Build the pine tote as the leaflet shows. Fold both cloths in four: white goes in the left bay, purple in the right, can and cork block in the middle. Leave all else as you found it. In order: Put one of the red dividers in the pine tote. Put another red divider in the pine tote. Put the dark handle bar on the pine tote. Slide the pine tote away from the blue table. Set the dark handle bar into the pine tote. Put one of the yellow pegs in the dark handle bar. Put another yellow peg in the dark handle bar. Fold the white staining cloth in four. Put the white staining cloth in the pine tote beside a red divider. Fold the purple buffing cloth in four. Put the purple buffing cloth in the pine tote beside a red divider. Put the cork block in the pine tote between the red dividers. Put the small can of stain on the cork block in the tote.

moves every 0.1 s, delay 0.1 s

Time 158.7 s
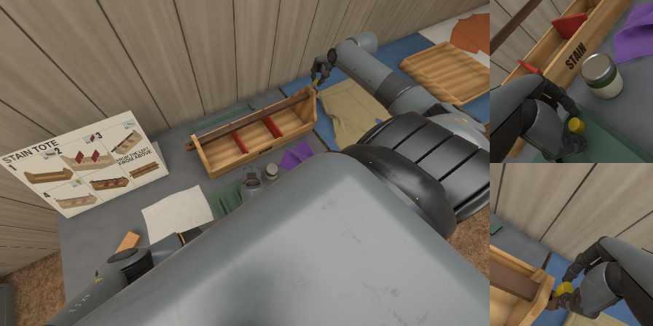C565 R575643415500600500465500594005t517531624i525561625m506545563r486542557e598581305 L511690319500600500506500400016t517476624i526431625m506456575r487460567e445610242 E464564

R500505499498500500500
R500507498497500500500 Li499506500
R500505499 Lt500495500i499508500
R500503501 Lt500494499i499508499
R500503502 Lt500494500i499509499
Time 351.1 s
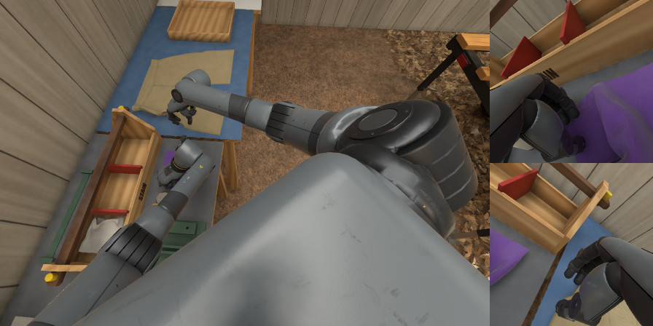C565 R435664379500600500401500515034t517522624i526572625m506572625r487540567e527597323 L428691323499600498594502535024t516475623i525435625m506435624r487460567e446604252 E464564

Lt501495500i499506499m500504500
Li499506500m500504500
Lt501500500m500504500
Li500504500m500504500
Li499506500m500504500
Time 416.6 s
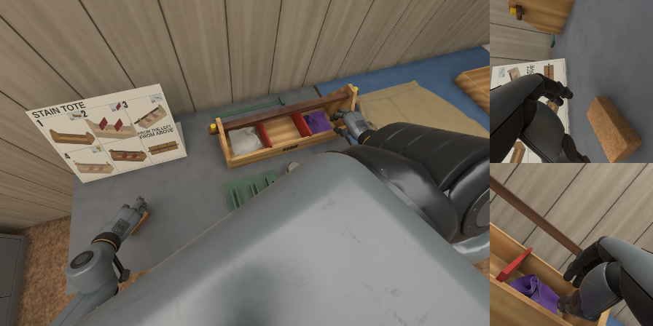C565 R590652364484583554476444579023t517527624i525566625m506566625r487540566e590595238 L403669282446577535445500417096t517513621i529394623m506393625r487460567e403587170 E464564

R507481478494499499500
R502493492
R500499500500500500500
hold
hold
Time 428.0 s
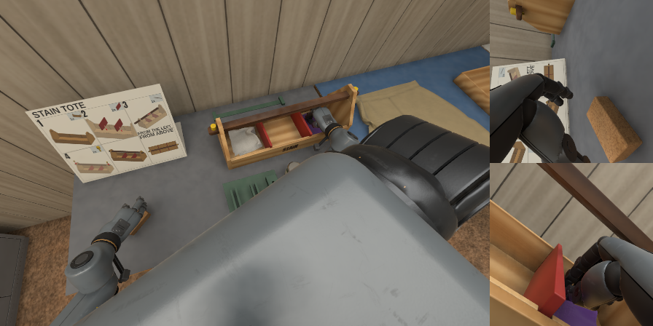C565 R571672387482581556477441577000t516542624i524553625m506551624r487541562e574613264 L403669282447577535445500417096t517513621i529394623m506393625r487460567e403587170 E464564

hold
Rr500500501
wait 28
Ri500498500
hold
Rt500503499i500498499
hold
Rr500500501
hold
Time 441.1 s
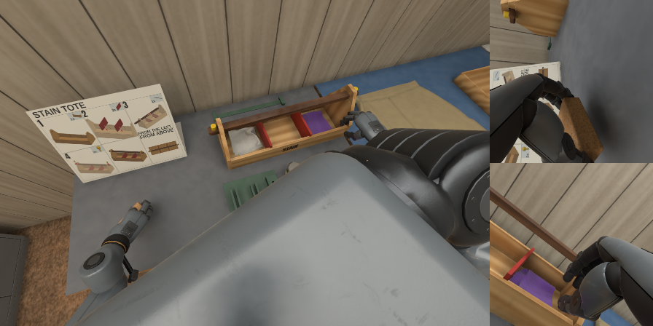C565 R592646356485587548475450583020t516528624i525565625m506565624r487540566e595587233 L409672283447577536445500417086t516504623i528400625m506402625r487460560e406591171 E464564

L536475518500498500500e490502518
L537475518
L537476518500499500500r500499499
L536476519500499500500
L536475519500499500500
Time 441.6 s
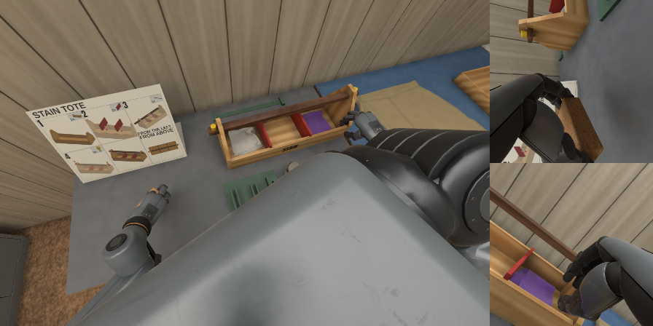C565 R592646356485587548475450583020t516528624i525565625m506565624r487540566e595587233 L429658293445576534447500415086t516504623i528401625m506402625r487458558e404596181 E464564

L536475519500498500500r500499499
L537475519
L536476519500499500500e513520531
L528481514500499500500e510515525
L513491507
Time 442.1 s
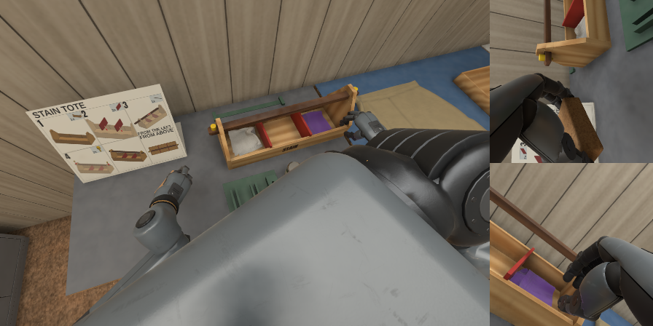C565 R592646356485587548475450583020t516528624i525565625m506565624r487540566e595587233 L448645303444576533449500414086t516504623i528400625m506402625r486457557e410606195 E464564

L502498501
R500499499 L499500499
hold
hold
hold
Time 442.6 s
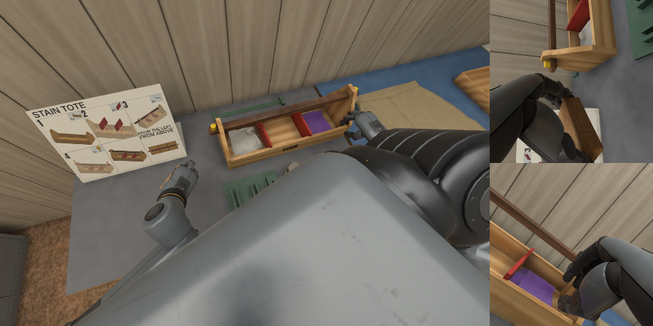C565 R592646356485587548475450583020t516528624i525565625m506565624r487540566e595587233 L450644304444576533449500414086t516504623i528400625m506402625r486457556e411606196 E464564

B500500494
B500500484
B500500470
R501500499 L501500500 B500500459
B500500449
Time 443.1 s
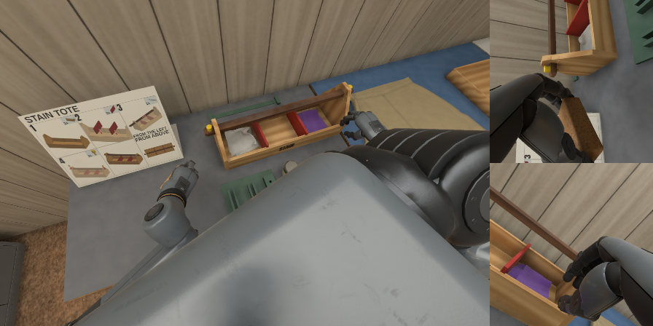C565 R592646356485587548475450583020t516528624i525565625m506565624r487540566e595587231 L450644304444576533449500414086t516504623i528400625m506402625r486457556e411606198 E464564

B500500441
R501500500 B500500434
B500500428
B500500423
R500500499 L501499500 B500500421
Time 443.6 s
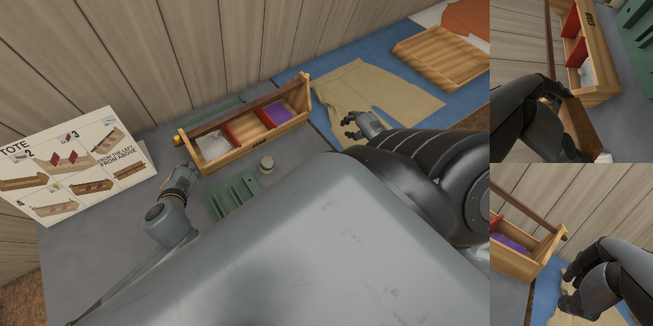C565 R593646356485587548475450583020t516528624i525565625m506565624r487540566e595587230 L450644304444576533449500414086t516504623i528400625m506402625r486457556e410606199 E464564

B500500420
B500500422
L500500500 B500500425
B500500430
B500500437
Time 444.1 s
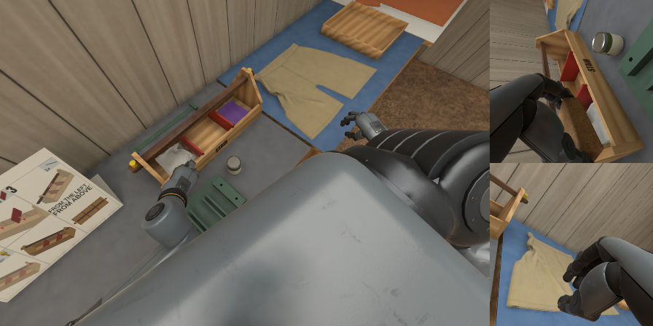C565 R593646355485587548475450583020t516528624i525565625m506565624r487540566e595587231 L450644304444576533449500414086t516504623i528400625m506402625r486457556e410606199 E464564

B500500445
L499500500 B500500455
R499500501 B500500466
L499500499 B500500477
B500500488
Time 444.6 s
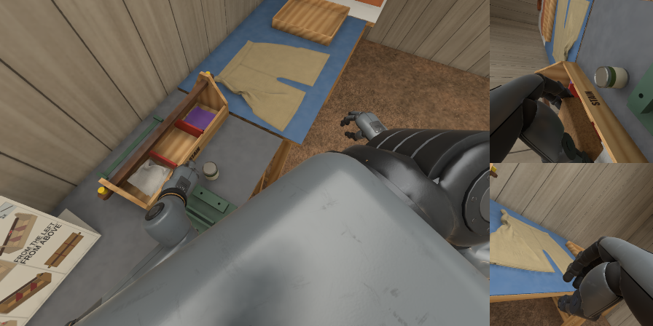C565 R592646356485587548475450583020t516528624i525565625m506565624r487540566e595587232 L450644304444576533449500414086t516504623i528400625m506402625r486457556e411606197 E464564

R498499500 L499500499
hold
R500500500
hold
hold
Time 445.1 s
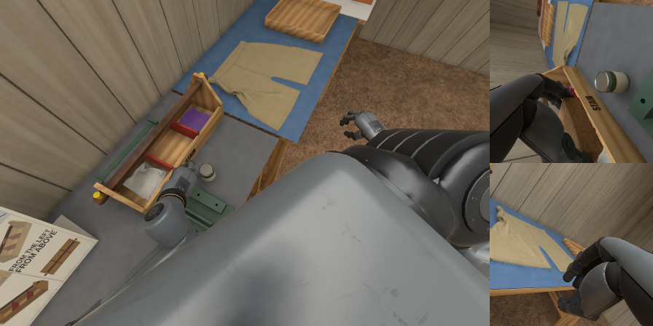C565 R592646356485587548475450583020t516528624i525565625m506565624r487540566e595587233 L450644304444576533449500414086t516504623i528400625m506402625r486457556e411606196 E464564

L500501503
L502507520500499500500
L504514538
L505518548500498500500
L504518549
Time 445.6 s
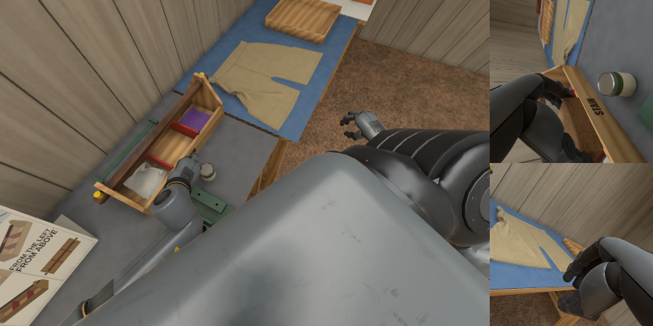C565 R592646356485587548475450583020t516528624i525565625m506565624r487540566e595587233 L451649317444576532451500413086t516504623i528401625m506402625r486457556e416610208 E464564

L502518548500498499500
L499518546
L491516541501499500500e507497534
L483514535
L477513529
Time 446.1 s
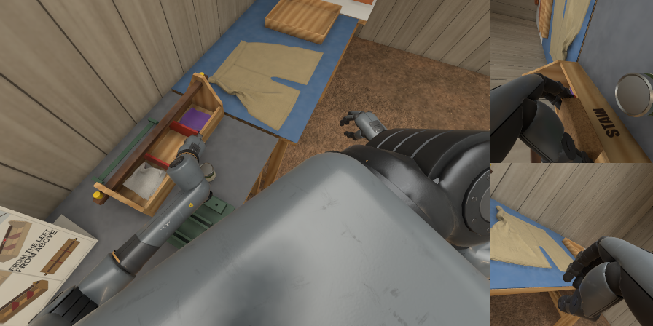C565 R592646356485587548475450583020t516528624i525565625m506565624r487540566e595587233 L448658340443576530453500412086t516504623i528400625m506402625r486457556e421610227 E464564

L474512525
L474513521
L476515517
L479518513
L482519510
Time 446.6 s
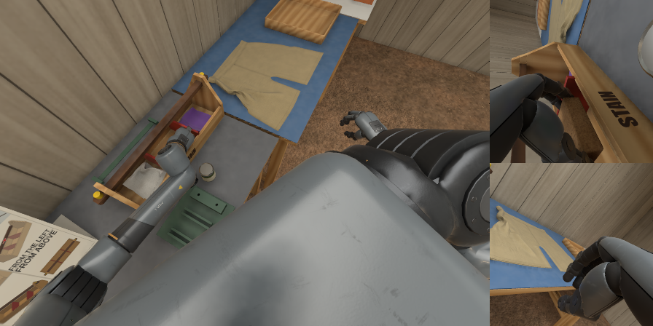C565 R592646356485587548475450583020t516528624i525565625m506565624r487540566e595587233 L436666351443577530453500412086t516504623i528400625m506402625r486457556e422607234 E464564

L485517508500500500500
L487514507
L488513506
L489512505
L490511506
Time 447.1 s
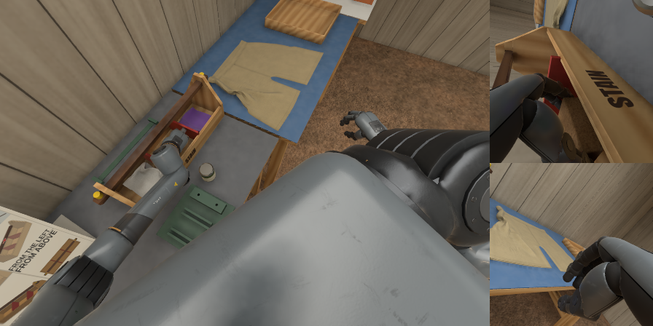C565 R592646356485587548475450583020t516528624i525565625m506565624r487540566e595587233 L429674355443577530453500412086t516504623i528400625m506402625r486457556e424607238 E464564

L489511506
L489511506
L490511505
L494506503t502483502i500508502m499508500
hold
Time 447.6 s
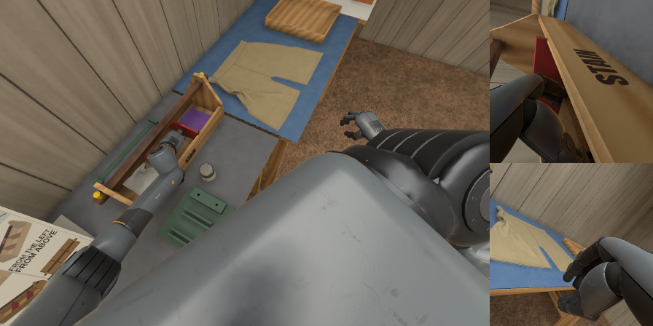C565 R592646356485587548475450583020t516528624i525565625m506565624r487540566e595587233 L424680357443577530453500412086t516504623i528400625m506402625r486457556e427606242 E464564

hold
L499500499t501487502i500507501m499506500
Lt500496501i500502501m500502500
L500500500t500501500i500499500m500499500
Lt500501500i500499500m500499500
Lt500501500i500499500m500498500
Lt500501500i500499500m500497500
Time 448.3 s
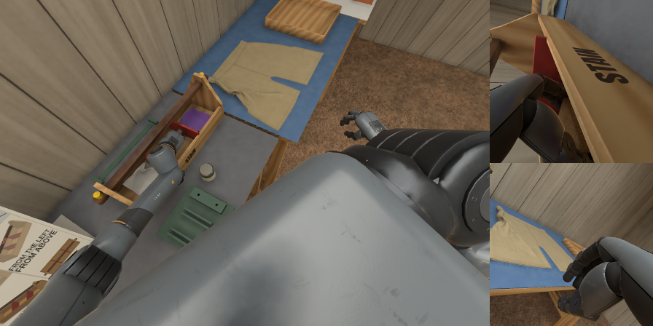C565 R592646356485587548475450583020t516528624i525565625m506565624r487540566e595587233 L424680357443577530453500412093t516508623i529397624m506400625r486457556e427606242 E464564

Lt500505499i500496499m500494500r500501502
Lt501506498i500496499m500494500r500501505
Lt501506498r500502506
Lt501502499i500501500r500502506
Li500501500r500501505
Lt500499501
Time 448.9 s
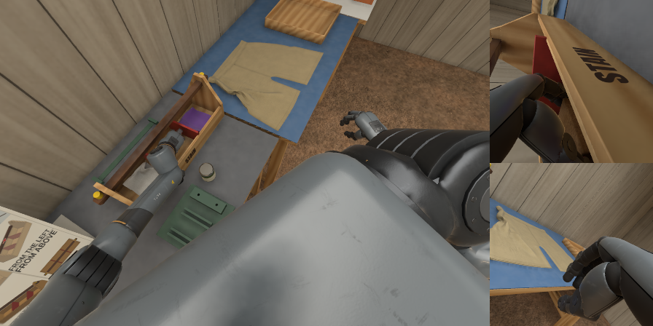C565 R592646356485587548475450583020t516528624i525565625m506565624r487540566e595587233 L424680357443577530453500412096t517514621i529395624m506394625r487460564e427606242 E464564

Lr500500502
hold
hold
Lt500498501i501495499
Li501494498
Lt500497501i500497499
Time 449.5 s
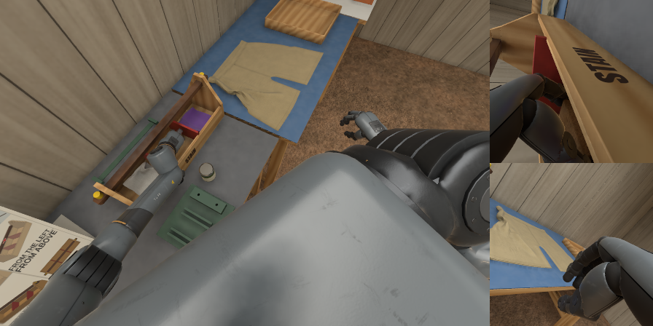C565 R592646356485587548475450583020t516528624i525565625m506565624r487540566e595587233 L424680357443577530453500412096t517514622i529393623m506394625r487460566e427606242 E464564

L500499500
L502497499i500502501
L505494497
L511489494t500501500
L515485492
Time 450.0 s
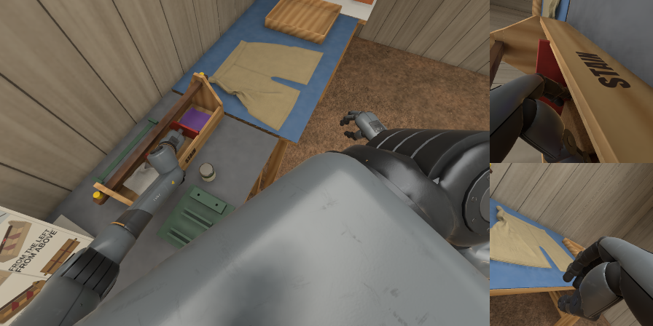C565 R592646356485587548475450583020t516528624i525565625m506565624r487540566e595587233 L426677356443577530453500412096t517512622i529394623m506394625r487460566e426606240 E464564

L517483490e490500490
L517481490
L519477490
L522475488
L528476484499500498500
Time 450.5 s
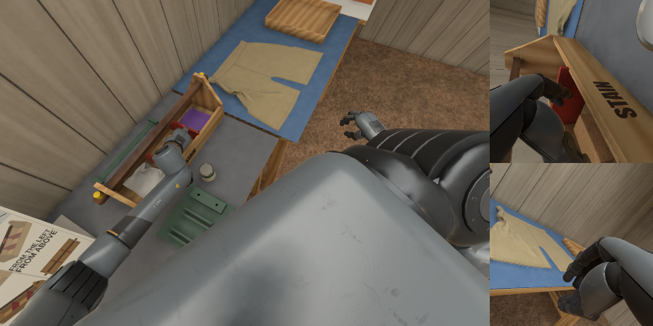C565 R592646356485587548475450583020t516528624i525565625m506565624r487540566e595587233 L436666351443577530453500412096t517513622i529394623m506393625r487460566e421607234 E464564

L531479479498500497500
L534483476497500496500
L535487473497500495500
L533494472496500493500
L530500471496500492500
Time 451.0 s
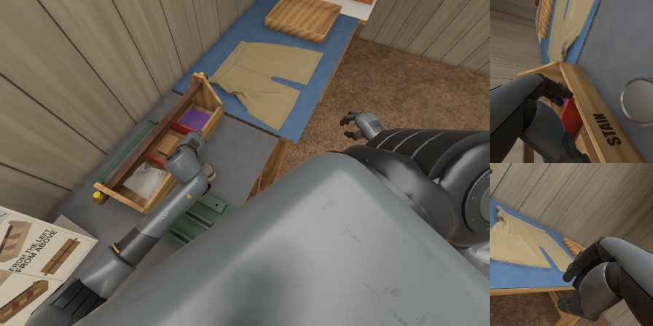C565 R592646356485587548475450583020t516528624i525565625m506565624r487540566e595587233 L454658337451583527453500412096t517513622i529394623m506393625r487460566e422611226 E464564

L528504470495500492500e504506483
L525506471495499492500e503505484
L515504482497499494500
L505502494499500498500
hold
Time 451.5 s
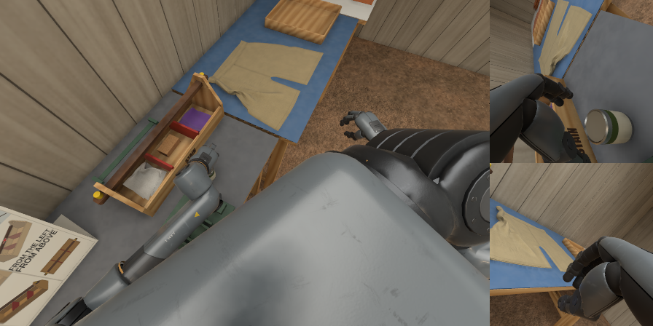C565 R592646356485587548475450583020t516528624i525565625m506565624r487540566e595587233 L465660326460589521453500412096t517513622i529394623m506393625r487460566e424613219 E464564

L500500501
L500502501t500498501i500502501m500502500
L500514501t500492502i499508502m500508500
L500526501t500489502i499511501m500511500
L501528501t500494501i499506500m500504500
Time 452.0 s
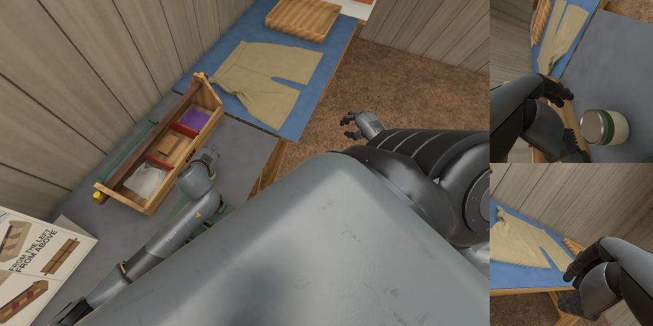C565 R592646356485587548475450583020t516528624i525565625m506565624r487540566e595587233 L465666326460589521453500412088t517507623i528402625m506401625r487460566e425613219 E464564

L501523501i500503499m500505500
L500521500i500502500
L500519500
L500512500i500501500
Lt500498499
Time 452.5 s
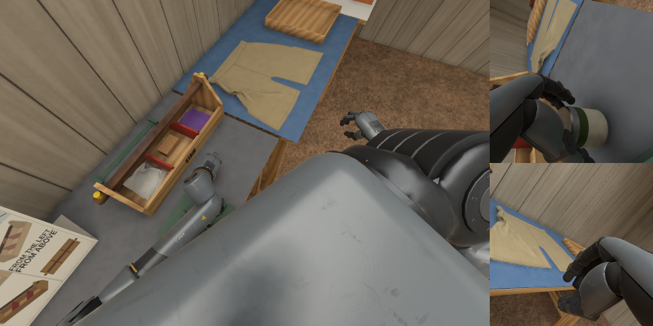C565 R592646356485587548475450583020t516528624i525565625m506565624r487540566e595587233 L465676326460589521453500412081t517504624i528406625m506406625r487460566e429615219 E464564

Lt500500499
Lt500496501i500502501m500503500
Lt500498500i500503500
Lt500495500i500504500m500505500
Lt500497500m500505500
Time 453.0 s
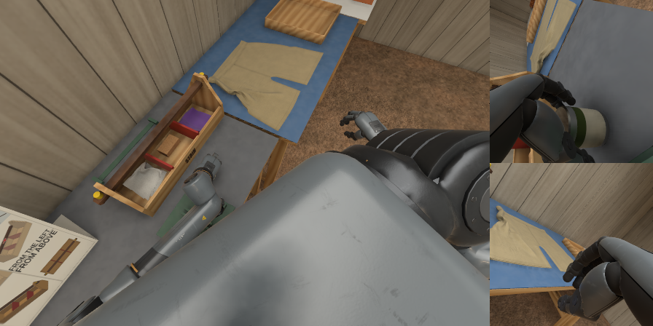C565 R592646356485587548475450583020t516528624i525565625m506565624r487540566e595587233 L465676326460589521453500412074t517499624i528410625m506409625r487460566e429615219 E464564

Lt500496500i500504500m500505500
Lt500496500i500504500m500505500
Li500504500m500505500
Lt500497500i500504500m500505500
Lt500496500i500504500m500505500
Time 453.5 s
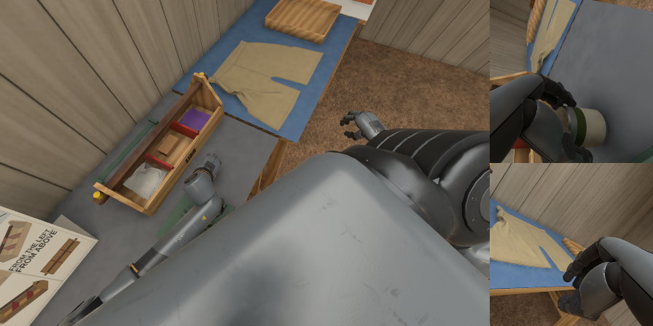C565 R592646356485587548475450583020t516528624i525565625m506565624r487540566e595587233 L465676326460589521453500412062t517494624i527415625m506417625r487460566e429615219 E464564

Li500504500m500505500
Lt500496500i500505500m500502500
Lt500496500i500505500m500499500
Lt500496500i500505500
Lt500499500i500501500m500502500
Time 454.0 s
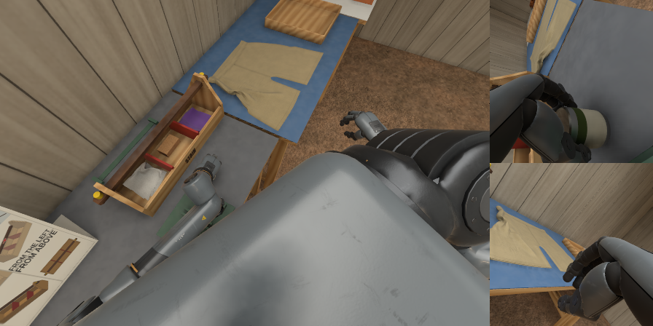C565 R592646356485587548475450583020t516528624i525565625m506565624r487540566e595587233 L465676326460589521453500412053t517490624i526421625m506419625r487460566e429615219 E464564

Lt500489499i500505499m500507498r500500499
Lt501479497i499510498m500511497r500500497
Lt502473496i499513498m500512497
L500497500r500500497
L500484500t502473495i499515498m500514497r500500497
L499469501r500500497
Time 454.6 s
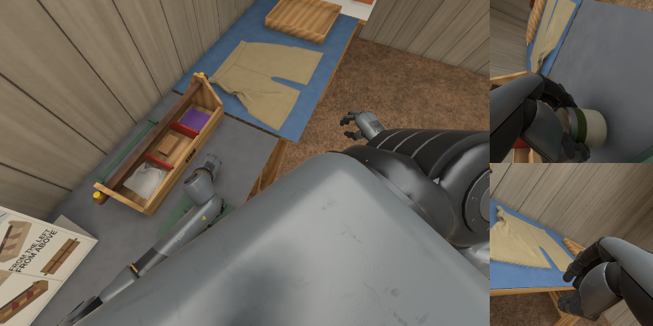C565 R592646356485587548475450583020t516528624i525565625m506565624r487540566e595587233 L465675326460589521453500412049t517487624i526422625m506422624r487460563e428614219 E464564

L498457503r500500497
L495452507e486492509
L492457518r500499497e488490519
L487465528e492490526
L479481530e492490523
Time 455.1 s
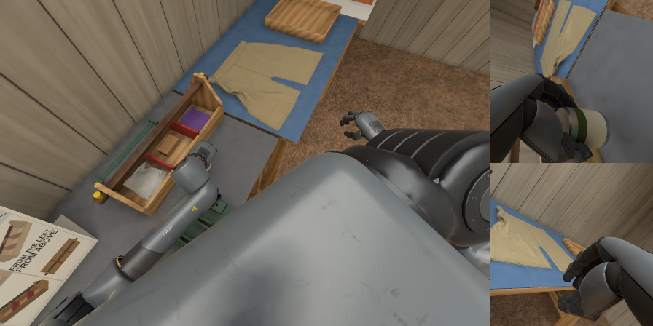C565 R592646356485587548475450583020t516528624i525565625m506565624r487540566e595587233 L462654332460589521453500412049t517488624i526422625m506423624r487459558e422611226 E464564

L472495526r500499499
L467503522
L465505519
L465506519
L467509518
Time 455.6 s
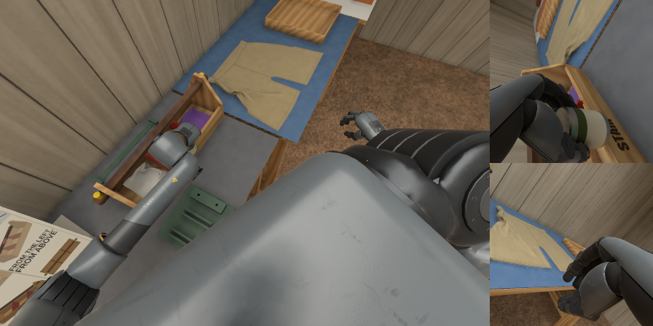C565 R592646356485587548475450583020t516528624i525565625m506565624r487540566e595587233 L446652345460589521453500412049t517488624i526422625m506423624r487458557e417605233 E464564

L475515514
L485522508
L493525503
L497524501
L498522501
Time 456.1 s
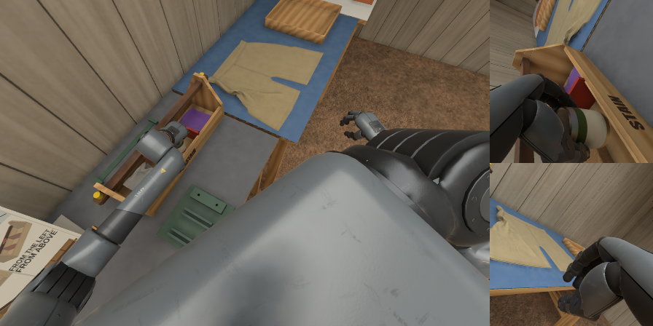C565 R592646356485587548475450583020t516528624i525565625m506565624r487540566e595587233 L436663351460589521453500412049t517488624i526422625m506423624r487458557e419605235 E464564

L497520502
L497519502
L497518501t503473495r500499499
L499511500
hold
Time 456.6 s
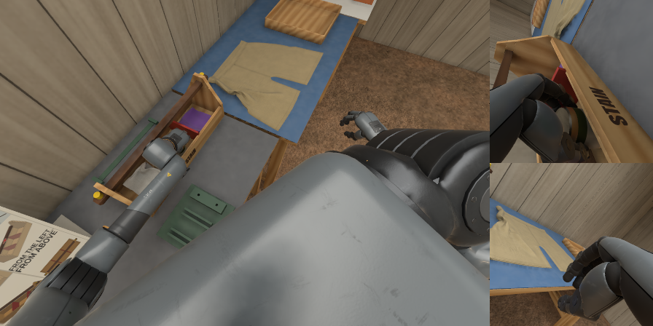C565 R592646356485587548475450583020t516528624i525565625m506565624r487540566e595587233 L435673351460589521453500412049t517488624i526423625m506423624r486457556e422606237 E464564

hold
hold
Rt500498500i500502500m500502501 L499501500t503479497i499511498m500510498
Rt500493500i501508500m500507501 Lt501493500i500504500m500503500
Rt500488500i501513500m500513500 Lt500501500i500499500m500499500
Rt500484500i502516500m500516500 Lt500501500i500499500m500499500
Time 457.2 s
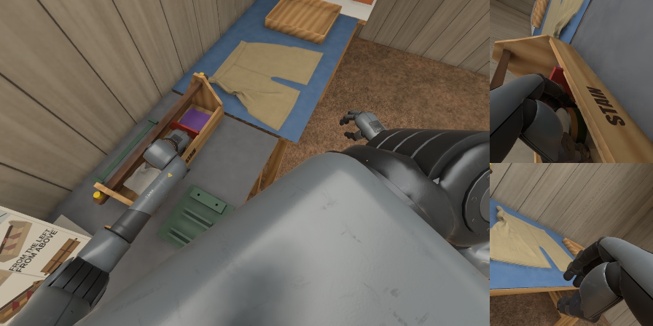C565 R592646356485587548475450583034t516522624i526572625m506572625r487540566e595587233 L435673352460589521453500412051t517489624i526422625m506422625r486457556e422606237 E464564

Rt500487500i501512500m500513500 Lt500501500i500498500m500498500
Lt500502500i500498500m500498500
L500500500t500505500i501494500m500494500r500501502
Lt500508500i501490500m500490500r500501505
Lt500505500r500501506
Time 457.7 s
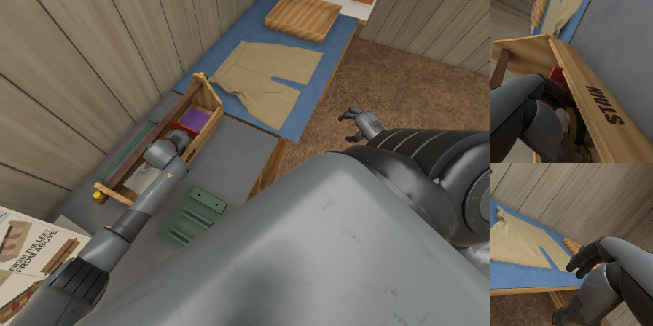C565 R592646356485587548475450583059t516509624i527584625m506585625r487540566e595587233 L435674351460589521453500412064t516495624i527414625m506415625r487458558e422606237 E464564

Lr500501505
Lr500501505
Lr500501504
hold
hold
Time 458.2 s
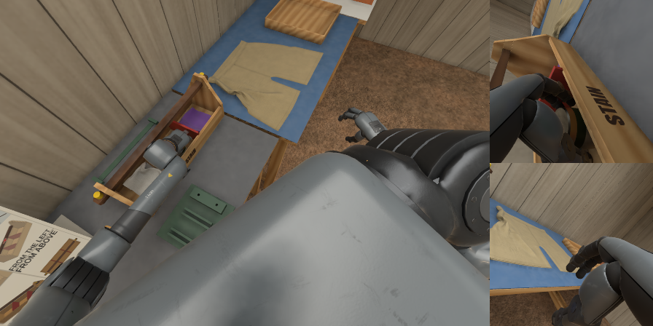C565 R592646356485587548475450583059t516509624i527584625m506585625r487540566e595587233 L435674351460589521453500412071t516497624i527410625m506410625r487460566e422606237 E464564

L500498500r500500501
L501494499
L502489498
L505481497
L508473496
L513467493e489497495
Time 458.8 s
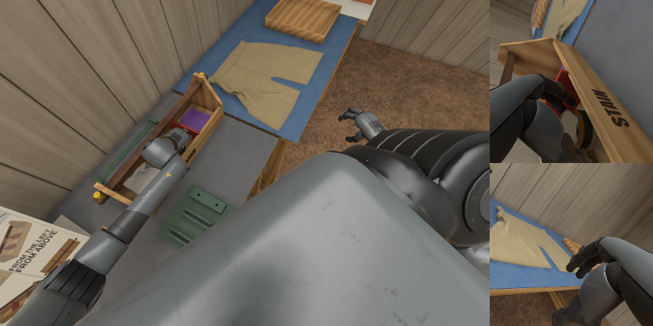C565 R592646356485587548475450583059t516509624i527584625m506585625r487540566e595587233 L437667351460589521453500412071t516497624i528410625m506410625r487460567e420606235 E464564

L519465490
L523463487
L526463485
L526465483
L524468479
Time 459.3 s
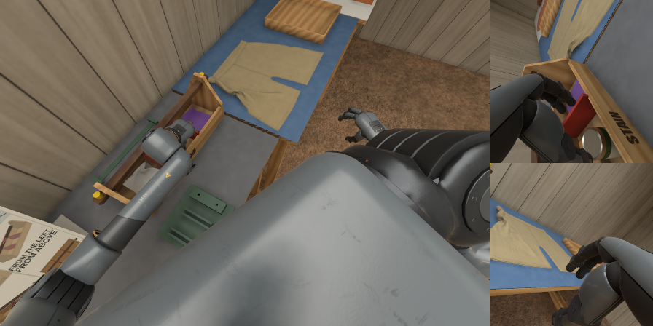C565 R592646356485587548475450583059t516509624i527584625m506585625r487540566e595587233 L448648344460589522453501412071t516497624i528410625m506410625r487460567e417606232 E464564

L518476469
L512486459
L506495454
L502500452
L501502451
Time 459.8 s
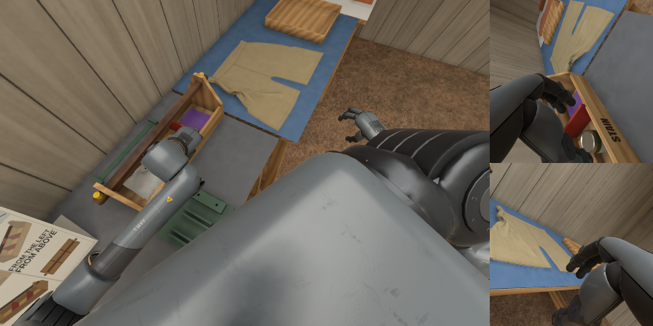C565 R592646356485587548475450583059t516509624i527584625m506585625r487540566e595587233 L455638325460589522453501412071t516497624i528410625m506410625r487460567e415609216 E464564

L501503455e492497461
L501502473e494496477
L500501491e498499492
hold
hold
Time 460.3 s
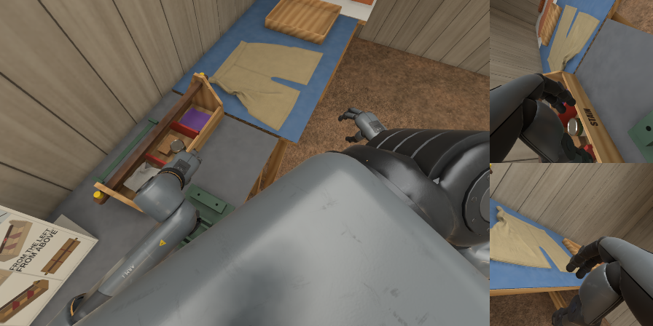C565 R592646356485587548475450583059t516509624i527584625m506585625r487540566e595587233 L455639310460589522453500412071t516497624i528410625m506410625r487460567e413608205 E464564

hold
hold
L500500499
L500501499
R500500500
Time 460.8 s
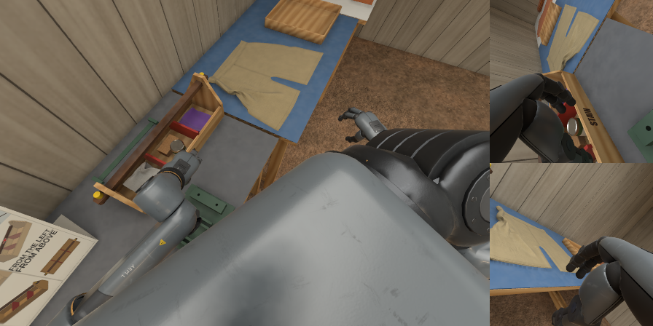C565 R592646356485587548475450583059t516509624i527584625m506585625r487540566e595587233 L455639310460589521453500412071t516497624i528410625m506410625r487460567e413608205 E464564

hold
hold
L494501499504493498500t500498500i500502500m500503500
L490503500507486497500t500496500i500504500m500505500
L488505499509484497500i500504500m500505500
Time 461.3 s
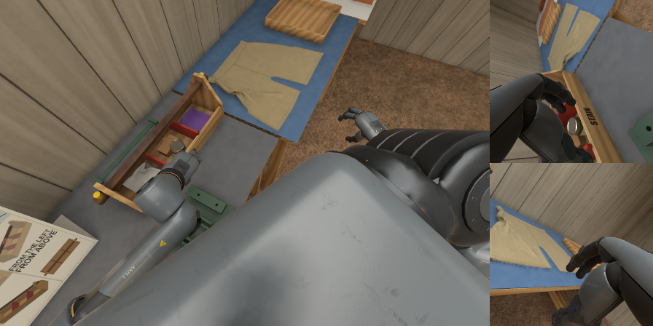C565 R592646356485587548475450583059t516509624i527584625m506585625r487540566e595587233 L454640309460589522459504409068t516496624i527411625m506412625r487460567e415610202 E464564

L488505500510484497500t500496500i500504500m500505500
L489505500509484496500t500496500i500504500m500505500
L489505500509484497500i500504500m500505500
L488504500509483497500t500496500i500505500m500505500
L488504500509483497500t500496500i500505500m500505500
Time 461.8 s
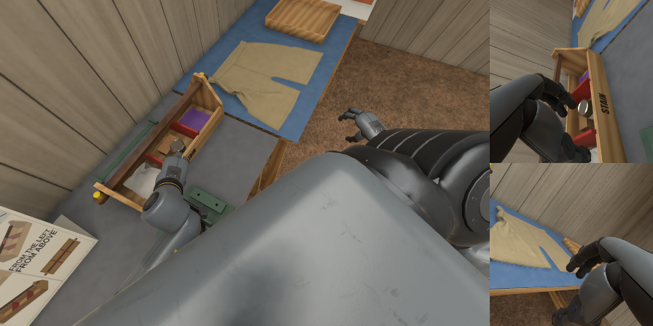C565 R592646356485587548475450583059t516509624i527584625m506585625r487540566e595587233 L447643309459588524489522403056t516491624i527418625m506420625r487460567e425613193 E464564

L488505500509484497500t500496500i500505500m500506500
L489505500509484497500t500496500i500505500m500506500e514504495
L488504500509484497500t500496500i500505500m500506500
L488505500509484497500t500496500i499505500m500506500
L488505500510484497500t500496500i499506500m500506500
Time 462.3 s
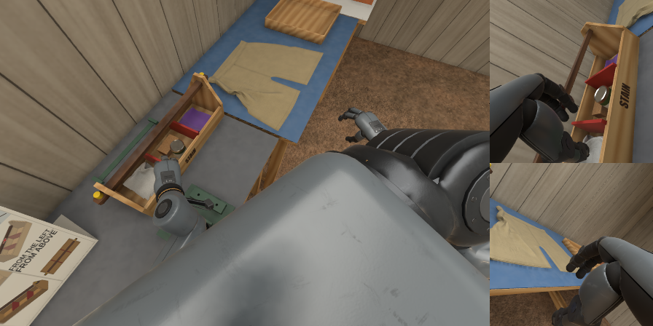C565 R592646356485587548475450583059t516509624i527584625m506585625r487540566e595587233 L441645309457586526520537410041t517485624i526426625m506429625r487460567e434616191 E464564

L489505500509483497500t500495500i499506500m500506500
L490504499509483497500t500495500i499506500m500506500
L491504497509484497500t500495500i499506500m500506500
L493504496509484496500t500494500i499506500m500506500
L495504495509484496500t500494500i499506500m500506500
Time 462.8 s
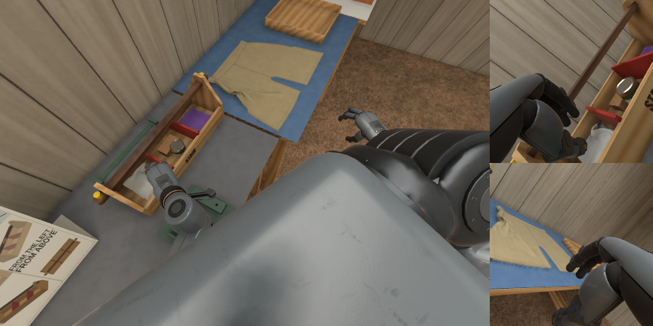C565 R592646356485587548475450583059t516509624i527584625m506585625r487540566e595587233 L435648308454585527549549428025t517478624i525435625m506439625r487460567e443618192 E464564

L497503493509484497500t500494500i499506500m500506500e513502505
L498503492509484497500t500494500i499506500m500506500e513502505
L498503492509483497500t500494500i499507500m500506500e515502505
L498503492508484497500t500494499i499507499m500504499
L500502495505491498500t500494499
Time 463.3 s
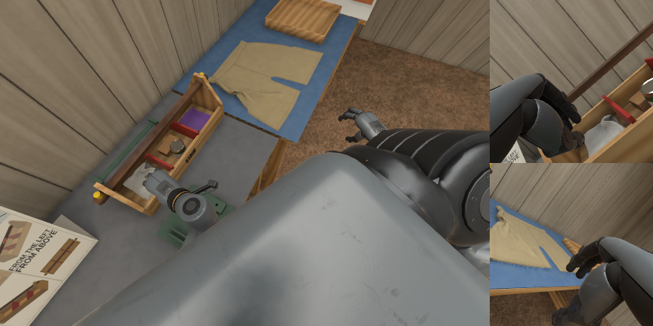C565 R592646356485587548475450583059t516509624i527584625m506585625r487540566e595587233 L434649305451583527570556456006t517469624i524445625m506448625r487460567e451619194 E464564

Lt500495500
Lt500496500i500501500
L499500500t500496500
Lt500495500
hold
